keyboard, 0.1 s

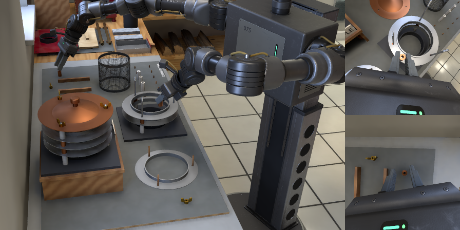R -482 956 1924, -44 87 -23, -47 0 88, 34. L -12 845 1459, -48 77 43, 67 1 74, 14. Base. Camera 1019, 2 53 85, 100 -3 0

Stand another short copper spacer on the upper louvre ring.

L> d12 r10 w20 e4 x14
